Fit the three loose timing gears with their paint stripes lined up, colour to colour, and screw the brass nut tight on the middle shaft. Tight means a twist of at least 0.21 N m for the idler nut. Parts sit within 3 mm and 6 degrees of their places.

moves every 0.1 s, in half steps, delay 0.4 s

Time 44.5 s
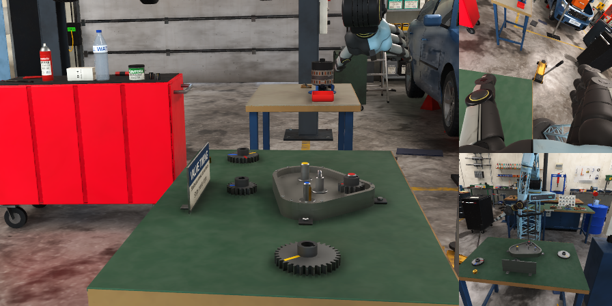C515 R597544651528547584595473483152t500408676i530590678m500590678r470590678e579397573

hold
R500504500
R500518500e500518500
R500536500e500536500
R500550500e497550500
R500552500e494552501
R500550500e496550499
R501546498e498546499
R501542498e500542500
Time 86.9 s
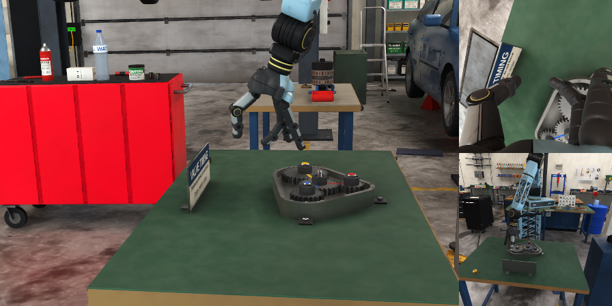C515 R513588615463592511588531537056t500459675i530616664m500538678r470625657e575423564

R446512590514450478500e463588519
R448512588508452476500e466592537
R450514585505452474500e472594559
R456514577501456476500
R461514568499462479500
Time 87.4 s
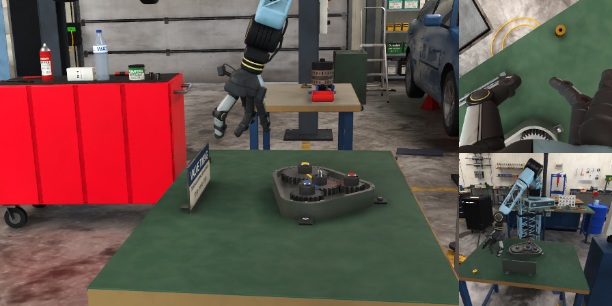C515 R497591643469594512556507583056t500459675i530624658m500538678r470625657e563445569

R465512562497464480500
R467514553497468480500
R471520548497472485500
R476524542497476488500
R482530534497480490500
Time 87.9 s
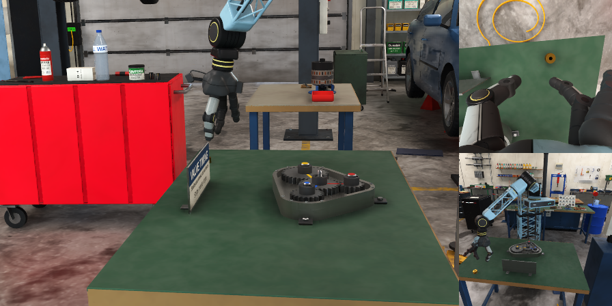C515 R486594663487599505520498598056t500459675i530624657m500538678r470625657e559468586

R487538520496488495500
R494540508497494498500
R497526500
R498512499
hold
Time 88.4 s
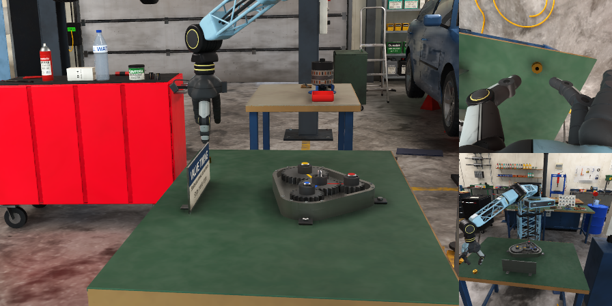C515 R480599674499600501499499600056t500459675i530624657m500538678r470625657e561486601

R499502502
R499502502
hold
hold
hold
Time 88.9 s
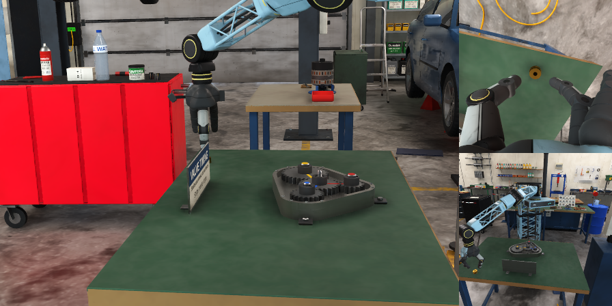C515 R480605675500600500496500600056t500459675i530624657m500538678r470625657e562494606

R501516498502500501500t500502501m500496500
R502532497t500504501m500494500
R502542497
R500536500t500505500m500495500
R500530500t500501500m500498500
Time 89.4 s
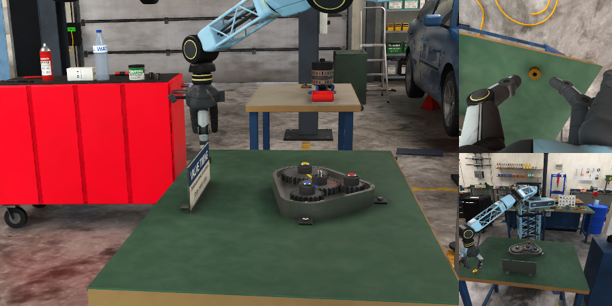C515 R479607675500600500496500600055t500459675i530624657m500538678r470625657e562495606

R498522499t500506499i500498502m500491498r500498501
Rt500502500i500501500m500499500r500499500
R503504500t500503499i500500501m500497499
Rt500501500i500500499m500503500r500502499
hold
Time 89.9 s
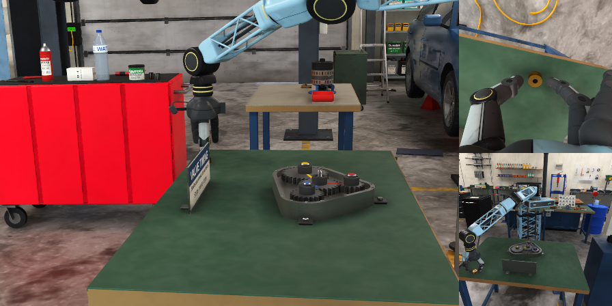C515 R479615675500600501496499600044t500464676i530624657m500531678r470625657e563501607

Rm500499501
Rt500504500m500496500
Rt500508500i500501500m500496500
Rt500504500m500495500
Rt500504500m500496500
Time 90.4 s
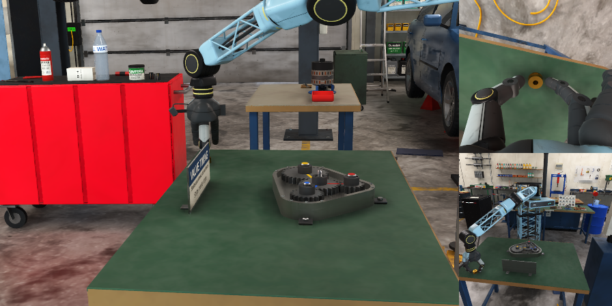C515 R480616674500600501496499600040t500467676i530624657m500530677r470625657e563502607

Rt500504500m500496500
Rm500501500
Rt500504499i500498501m500492498
Rt500514495i500495504m500476491r500496503
Rt500522490i500493506m500463482r500492507
Rt500521491i500492506m500467484r500493506
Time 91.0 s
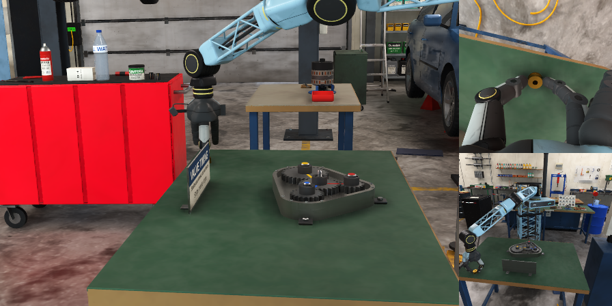C515 R480616674500600501496499600027t500473676i530625657m500524678r470625657e563502607

Rt500520492i500492506m500470486r500492506
Rt500518494i500492506m500471488r500492506
Rt500517494i500492505m500472488r500492506
Ri500492505m500473489r500492505
R500496500t500517494i500492505r500495503
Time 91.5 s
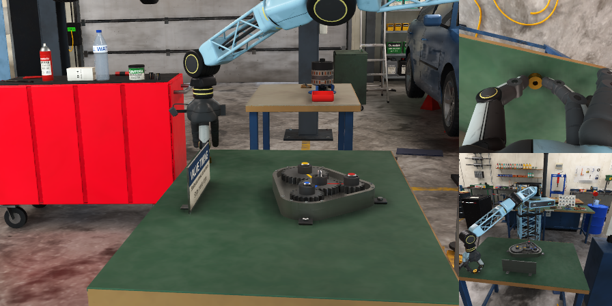C515 R480616674500600501496499600023t500475675i530616664m500522677r470618663e563502607

R500492500t500516494i500492505m500474489
R500488500i500492504m500475490r500495503
R501482498i500494503
R501464498t500515495i500495502
R498442499
